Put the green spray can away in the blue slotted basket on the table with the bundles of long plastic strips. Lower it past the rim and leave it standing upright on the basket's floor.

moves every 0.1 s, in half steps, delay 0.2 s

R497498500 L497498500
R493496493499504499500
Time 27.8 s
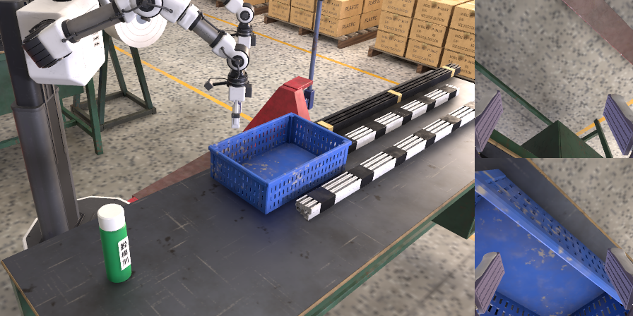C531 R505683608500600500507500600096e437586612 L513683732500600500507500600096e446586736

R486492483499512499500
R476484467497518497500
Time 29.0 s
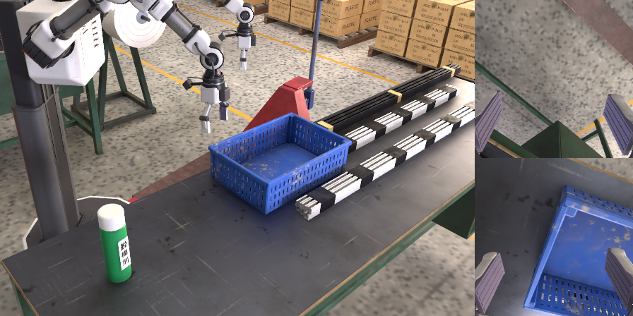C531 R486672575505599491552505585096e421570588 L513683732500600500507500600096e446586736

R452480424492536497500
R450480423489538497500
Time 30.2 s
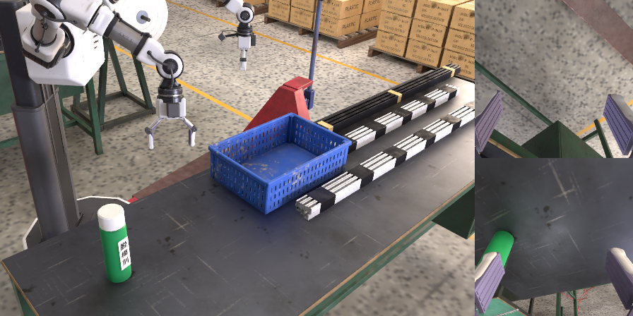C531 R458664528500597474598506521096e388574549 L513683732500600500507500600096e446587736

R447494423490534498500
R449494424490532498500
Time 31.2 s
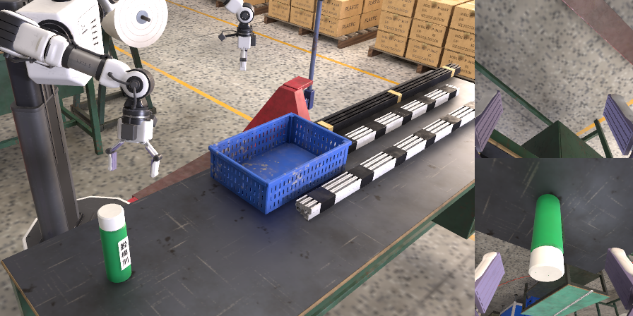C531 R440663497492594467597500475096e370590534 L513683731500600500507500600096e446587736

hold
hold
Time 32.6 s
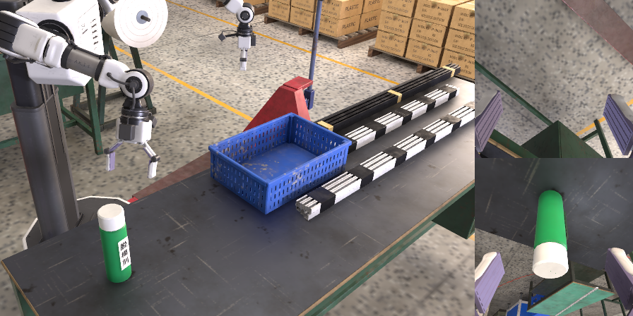C531 R439664495491594467597500474096e369592532 L514683732500600500507500600096e446587736

R470544434500500500500
R471548439
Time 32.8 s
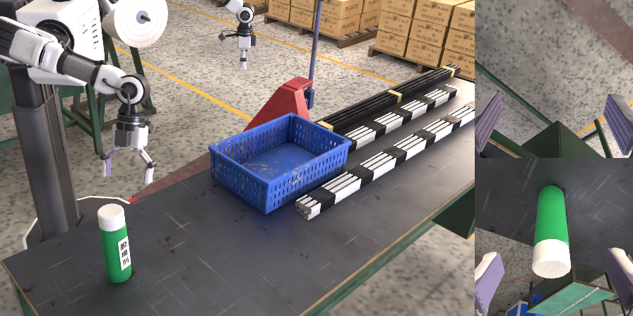C531 R436667490491594467596500474096e368597530 L513683732500600500507500600096e446587736

R477548450
R481546463
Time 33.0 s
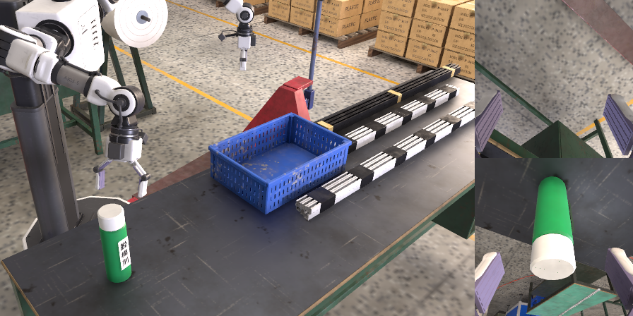C531 R434672482491594468597500474096e368600529 L513682731500600500507500600096e446587736

R485540473
R488532481
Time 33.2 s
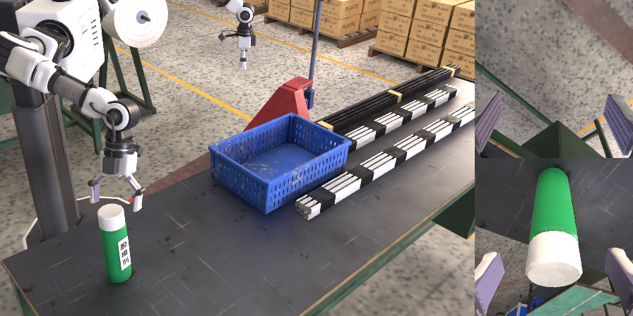C531 R432677477491594468596500474096e369603529 L513683731500600500507500600096e446587737

R493522490
R494514497
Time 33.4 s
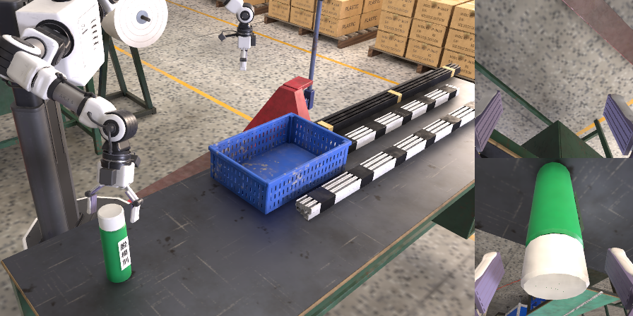C531 R431682474491594468596500474096e370604529 L513683731500600500507500600096e446587737

R497506500
R496500501
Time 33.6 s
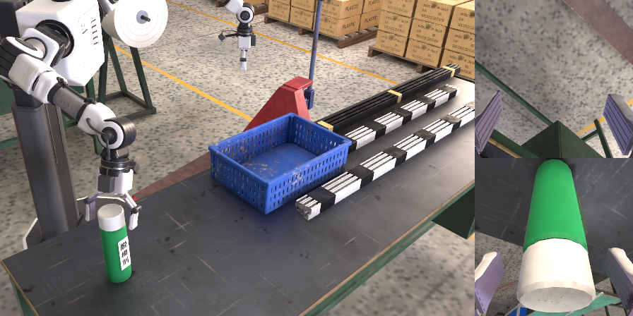C531 R431684473491594467596500474096e371605529 L513683731500600500507500600096e446587737

hold
R496496504500500500460
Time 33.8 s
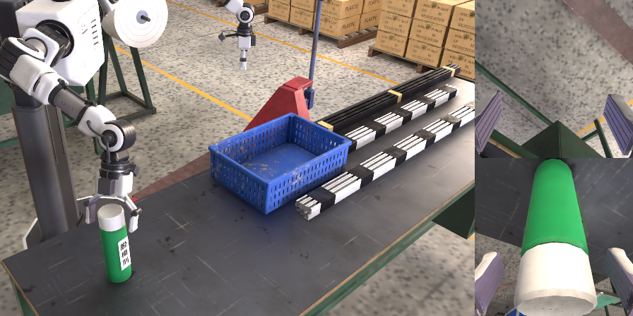C531 R431685473491594467596500474096e372605529 L513683731500600500507500600096e446587737

R496496504500500500460
R496496504500500500460
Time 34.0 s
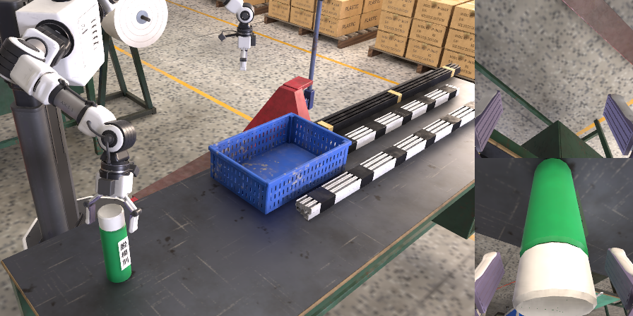C531 R430685473491594467596500474096e372605529 L513683731500600500507500600096e446587737

R496498504500500500460
R496500504500500500490
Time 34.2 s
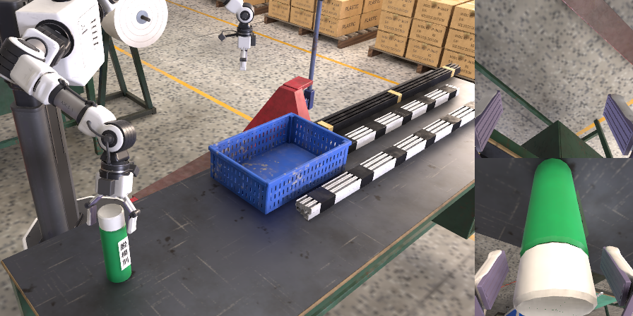C531 R430685473491594467597500474068e371605529 L513683731500600500507500600096e446587737

R494500503500500500490
R494500503500500500490
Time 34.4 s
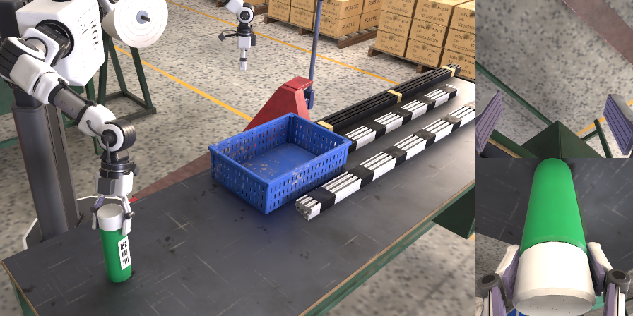C531 R431685473491594467597500474061e372605529 L513683732500600500507500600096e446587737

hold
hold
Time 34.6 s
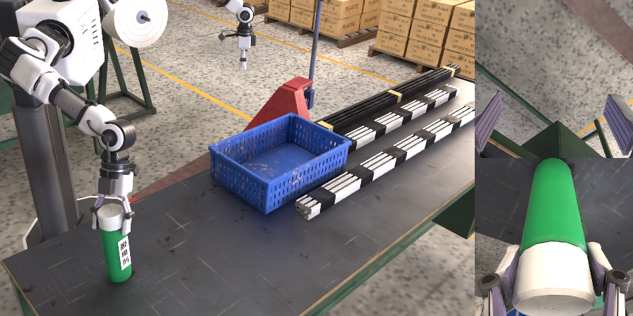C531 R431685473491594467597500474061e371605529 L513683732500600500507500600096e446587736

hold
hold
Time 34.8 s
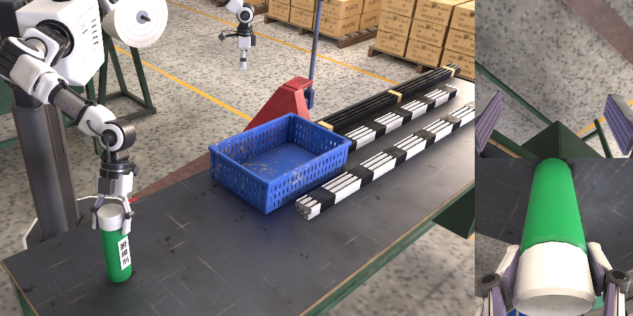C531 R431685473491594467597500474061e371605529 L513683732500600500507500600096e446587736

R494486503
R494470503
R497444503
R497422506
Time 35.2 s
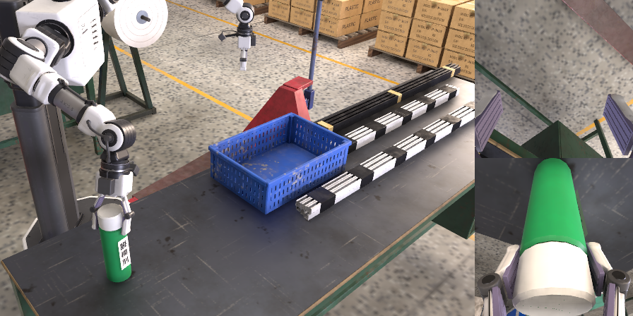C531 R430684473491594467597500474061e370605528 L514683731500600500507500600096e446587736

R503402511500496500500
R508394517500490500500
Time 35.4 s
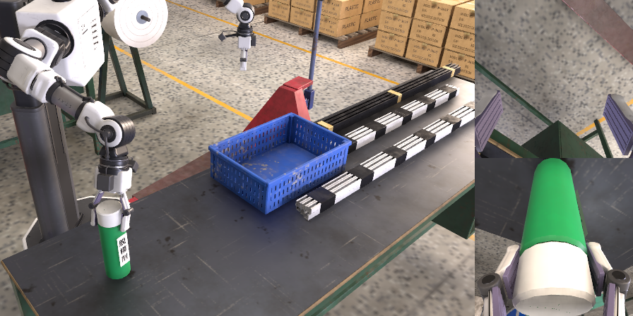C531 R430678473491594467597500474061e368603529 L514683731500600500507500600096e446587737

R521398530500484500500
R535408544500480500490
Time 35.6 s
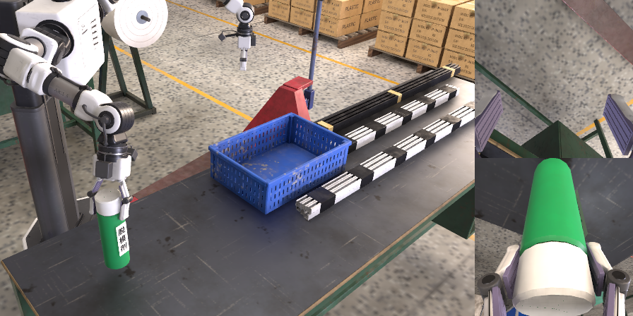C531 R431668474492594467597500476061e367599530 L513682732500600500507500600096e446587737

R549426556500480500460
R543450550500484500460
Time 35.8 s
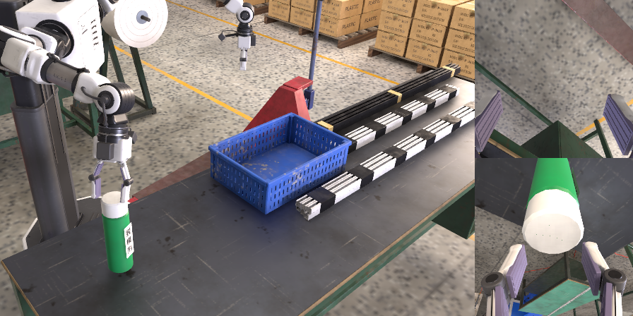C531 R434658477494594467598500482051e368593532 L513682732500600500507500600096e446587737

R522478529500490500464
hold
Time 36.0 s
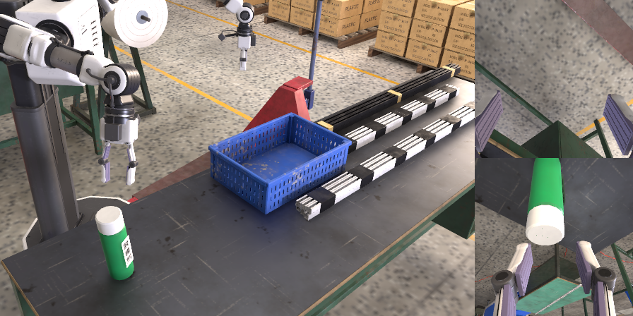C531 R439651482496594466599500489024e370588535 L513683732500600500507500600096e446587736

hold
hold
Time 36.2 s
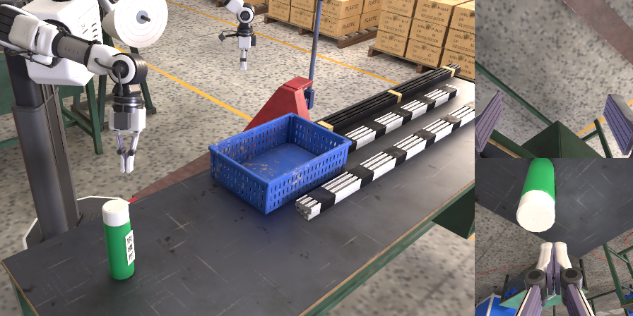C531 R441649485497594466600500492000e370587535 L514683732500600500507500600096e446587736

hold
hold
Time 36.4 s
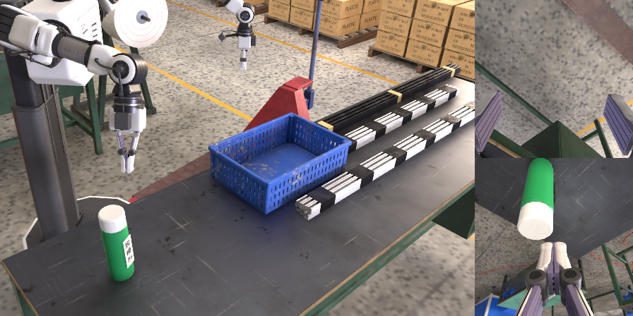C531 R441650484497594466600500492000e370587535 L513682731500600500507500600096e446587736

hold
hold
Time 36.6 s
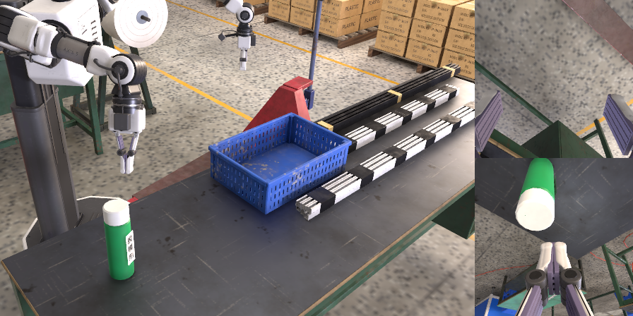C531 R441650484497594466600500492000e370587535 L513683731500600500507500600096e446587736

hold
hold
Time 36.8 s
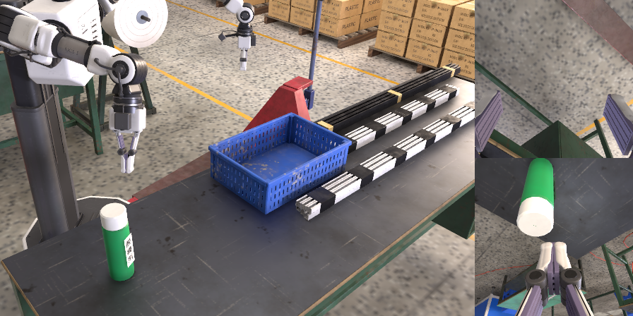C531 R441649484497594466600500492000e370587535 L514683732500600500507500600096e446587736

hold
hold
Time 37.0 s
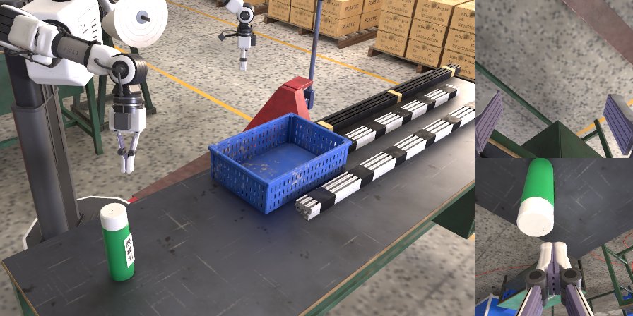C531 R441650484497594466600500492000e370587535 L513683731500600500507500600096e446587736

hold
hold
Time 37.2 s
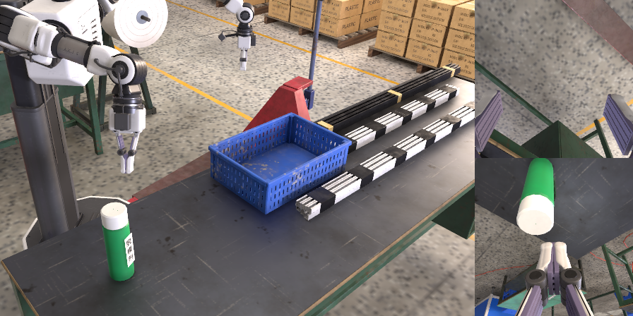C531 R441650484497594466600500492000e370587535 L513683731500600500507500600096e446587736

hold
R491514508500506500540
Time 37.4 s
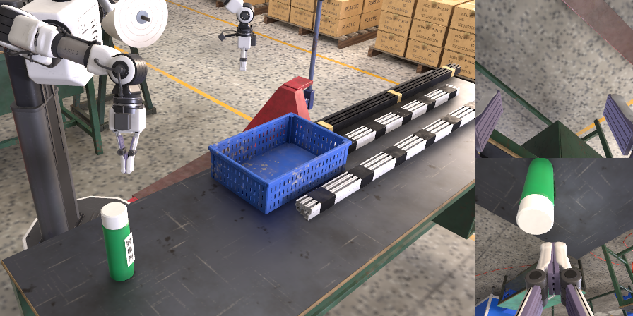C531 R441650484497594466600500492000e370587535 L513683731500600500507500600096e446587736

R486534514500512500540
R481552521500516500540
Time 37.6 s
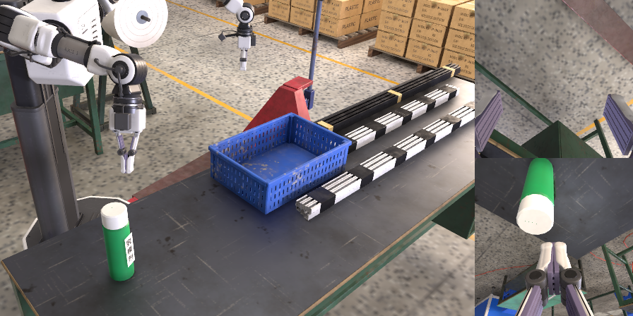C531 R441651485497594466600500490004e370588535 L513683731500600500507500600096e446587736

R478558524500518500540
R480552522500518500540
